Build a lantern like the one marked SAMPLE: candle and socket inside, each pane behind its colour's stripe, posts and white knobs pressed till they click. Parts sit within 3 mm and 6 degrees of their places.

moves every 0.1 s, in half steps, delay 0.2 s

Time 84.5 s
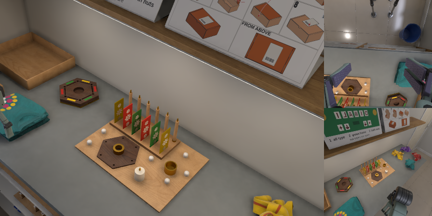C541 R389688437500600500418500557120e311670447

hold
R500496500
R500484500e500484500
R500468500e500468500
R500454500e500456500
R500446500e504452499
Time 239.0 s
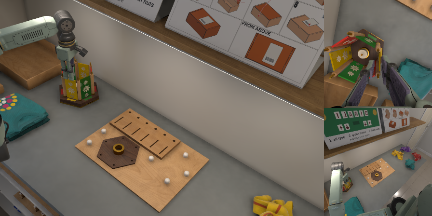C541 R422713547500600500472500404020e346671500

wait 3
R500496500500500500506
hold
R500510500
R498528501
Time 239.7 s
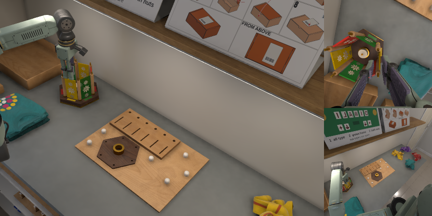C541 R422712547500600500473500404022e346670500

R498534501
R500526500
R502516499
hold
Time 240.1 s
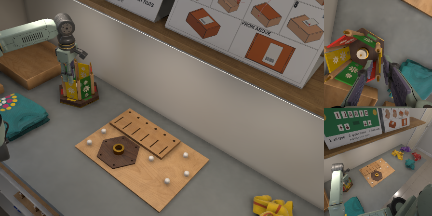C541 R421717547500600500473500404026e346672500

hold
R500498500500500500486
hold
R500500500
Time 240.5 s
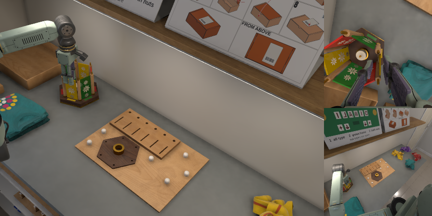C541 R421719547500600500472500404026e345673501

hold
hold
hold
R500500500500500500497
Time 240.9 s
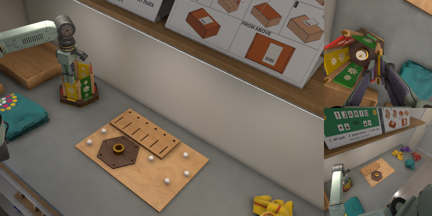C541 R421719547500600500472500404012e345673501

hold
hold
hold
hold
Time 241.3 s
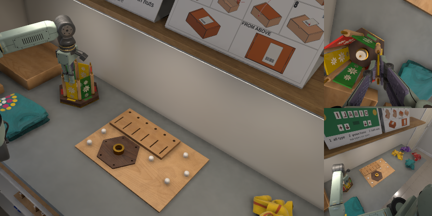C541 R421719547500600500472500404008e345673501

hold
hold
hold
R500500500500500500512
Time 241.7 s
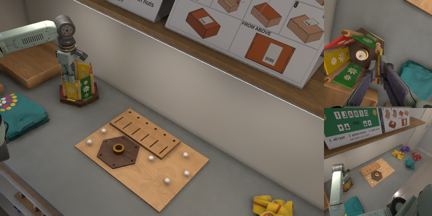C541 R421719547500600500472500404008e345673501

hold
hold
hold
hold
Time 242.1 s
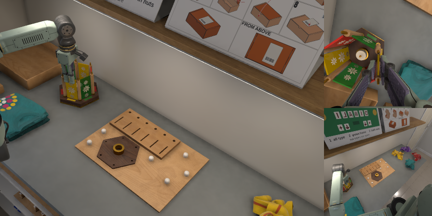C541 R421719547500600500472500404015e345673501

hold
R500494500
R500482500
R500474500
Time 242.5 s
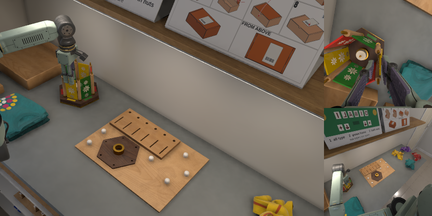C541 R421719547500600500472500404020e345673501

R500472500
R500478500
R500488500
hold
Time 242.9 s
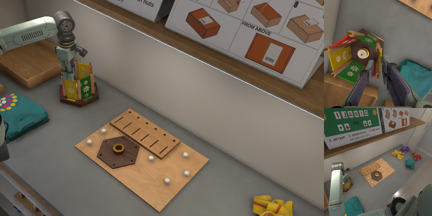C541 R421713547500600500472500404020e346671500

hold
R500504500500500500506
R500512500
R498526501
R498536501
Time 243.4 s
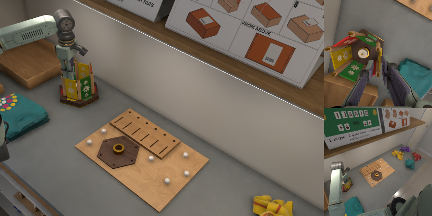C541 R422713547500600500472500404021e346670500

R500526500
hold
hold
R500500500500500500486
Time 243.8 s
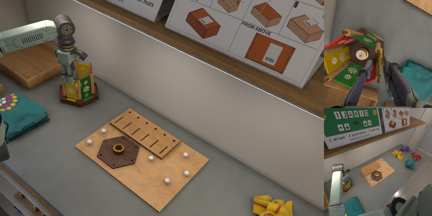C541 R421718547500600500472500404026e345673501

hold
hold
hold
R500500500500500500497
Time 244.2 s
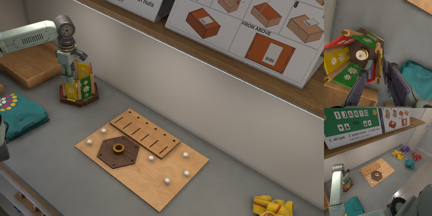C541 R421719547500600500472500404019e345673501

hold
hold
hold
hold
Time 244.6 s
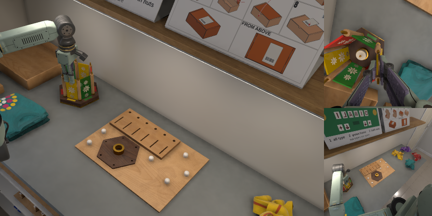C541 R421719547500600500472500404008e345673501

hold
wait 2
R500500500500500500512
hold
hold
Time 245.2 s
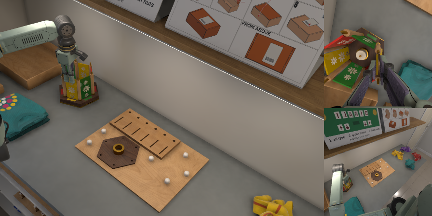C541 R421719547500600500472500404008e345673501

hold
hold
hold
R500494500
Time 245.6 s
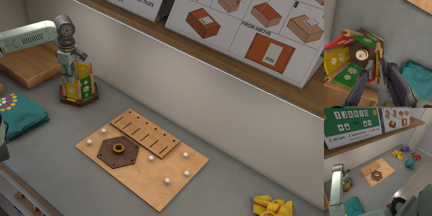C541 R421719547500600500472500404020e345673501

R500484500
R500474500
R500470500
R500476500
hold
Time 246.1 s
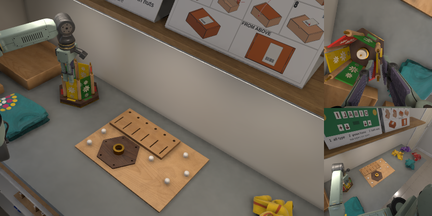C541 R421716547500600500473500404020e346672500

hold
hold
hold
R501484497500500500540
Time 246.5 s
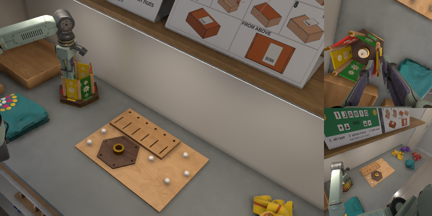C541 R421713547500600500472500404020e346670500

R506468494500500500540
R517460481500498500540
R527468467500498500536
R543488447
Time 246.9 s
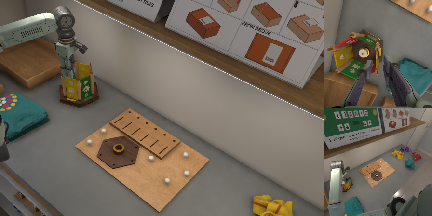C541 R422708546500600500473500404031e347669500

R554510432
R564526422
R567536419
R565540420
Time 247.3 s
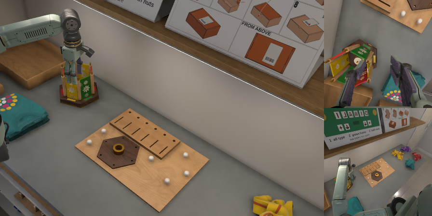C541 R432707534500600500473500404064e350666500

R565540420
R564538418
R564538418500498500500
R565538420
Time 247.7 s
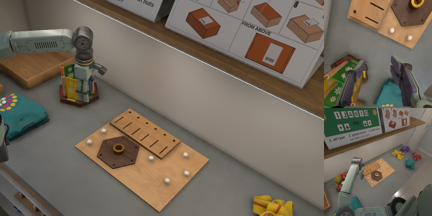C541 R446715517500600500473500404064e356666503

R564538422
R565540420
R564540418
R566538417
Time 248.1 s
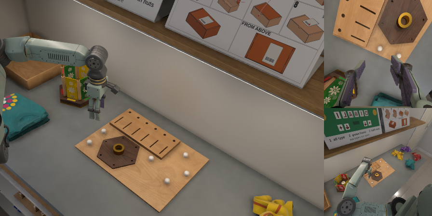C541 R459724500499600501474501403064e368666506

R565538420
R561538425
R555534434
R538530452
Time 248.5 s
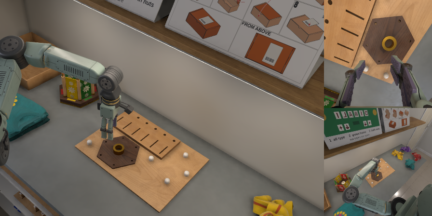C541 R473732483499600501474501403064e385666508

R520526474
R507514489
R501504497
hold
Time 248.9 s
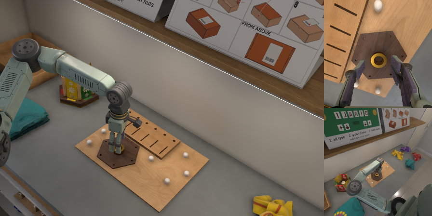C541 R480738474500600501474501403064e397668508

hold
R500514500
R500528500
R500534500
R500530500
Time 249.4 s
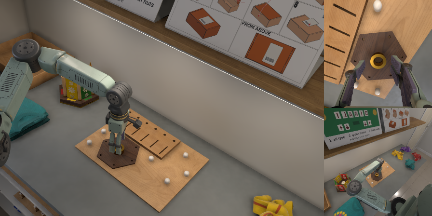C541 R480739474500600500474500403064e397669508

R500520500
hold
R500500500500498500500
R500500500500498500466
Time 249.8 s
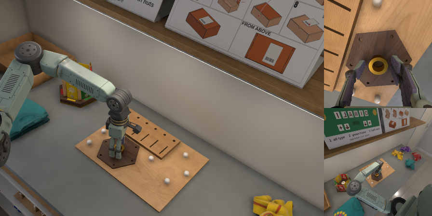C541 R480745474500600500474500403064e398672509

R500500500
hold
hold
hold
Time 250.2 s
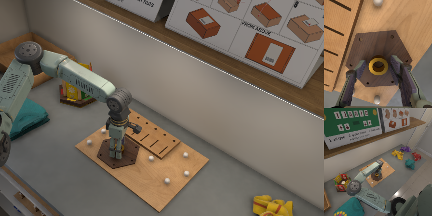C541 R480745474500600500475500403059e398672509

hold
hold
hold
hold
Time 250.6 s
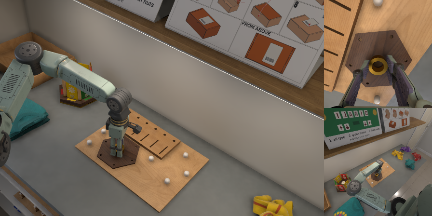C541 R480745474500600500475500403041e398672509

hold
R500498500
R500484500
R498464501
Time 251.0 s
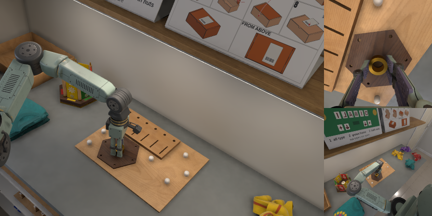C541 R480745474500600500475500403040e398672509

R494436508500496500500
R490414519500494500500e475474494
R479408535500492500500e463500504
R468416554498490501500e453504506
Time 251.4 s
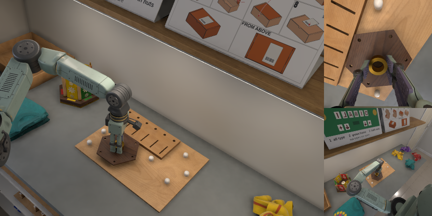C541 R480738475500600500476500403040e396668508

R457430570498490501500e441496502
R452446579501490502500
R448456586501488502500
R445466590501488502500
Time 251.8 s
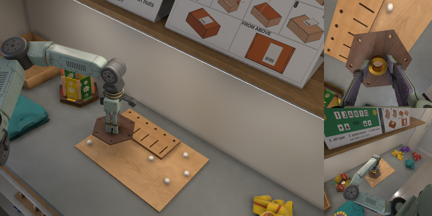C541 R474721485500600499482500402040e386667508

R445472590500490500500
R444472592502488499500
R445472590501488502500
R447472589501488502500e459482485
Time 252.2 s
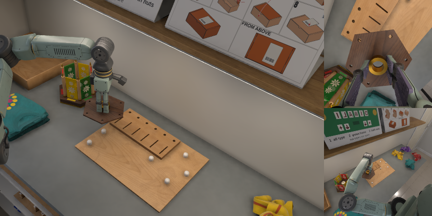C541 R462713504500600499490499400040e373666507

R445472590502488499500
R445472590502488499500
R444474592500488500500
R445474592501488502500
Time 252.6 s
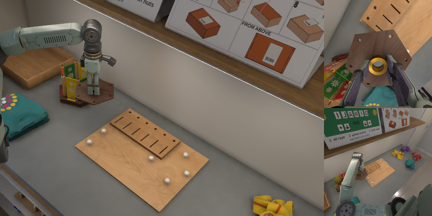C541 R450707522500600500499500400040e364664504

R447474589503490501500
R445474590503490501500
R446482587502490499500
R449492584503492501500
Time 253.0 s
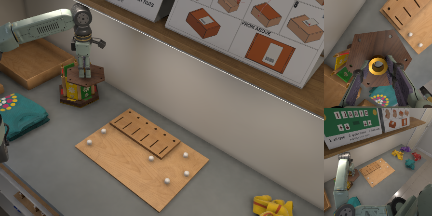C541 R438701542500600499508499400040e360664503

R460514565503494501500
R474534545501494502500
R488542526
R495538510502498499500
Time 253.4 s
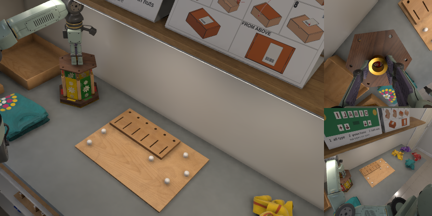C541 R428700559500600500514500401040e361664504

R498522501
hold
R502500499
hold
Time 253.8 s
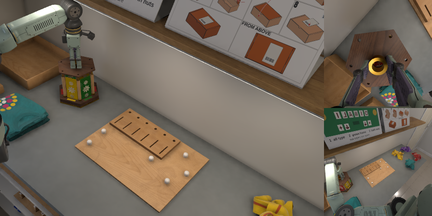C541 R426707562500600500516500401040e359668505

hold
R500504500500504500500
R500508500500506500500
R500510500
